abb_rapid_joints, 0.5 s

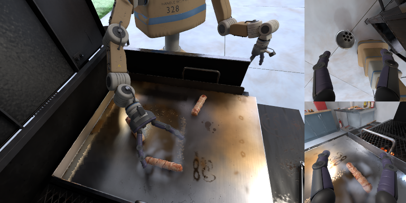R joints 73 40 -116 30 19 14 -152, 706 -494 307, 94 13 -32, 10 -99 -12, 126, tips 0 -74 146, 0 74 147. L joints 31 2 -5 84 10 -114 84, 453 279 182, 0 0 -100, 0 -100 0, 126, tips 0 75 146, 0 -74 147. Torso joints 532. Camera 944 -624 806, -64 29 -71, 47 88 -6
T_ROB_R: MoveAbsJ [73.0,40.2,-116.3,30.1,19.0,14.0,-152.3], vmax, fine, tool0;
T_ROB_R: g_MoveTo 126.1;
T_ROB_R: Set_thumb [0.0,-74.4,146.1];
T_ROB_R: Set_index [0.0,73.7,146.7];
T_ROB_L: MoveAbsJ [30.7,2.0,-4.8,84.3,10.1,-114.2,84.0], vmax, fine, tool0;
T_ROB_L: g_MoveTo 126.1;
T_ROB_L: Set_thumb [0.0,74.6,146.0];
T_ROB_L: Set_index [0.0,-74.1,146.5];
Set_torso [532.4];

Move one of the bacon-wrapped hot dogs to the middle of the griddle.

T_ROB_R: MoveAbsJ [74.9,42.1,-116.1,34.0,18.2,12.5,-153.7], vmax, fine, tool0;
T_ROB_R: Set_index [0.0,73.6,146.8];
T_ROB_L: MoveAbsJ [30.9,0.3,-0.6,85.6,1.2,-114.9,89.3], vmax, fine, tool0;
Set_torso [480.7];
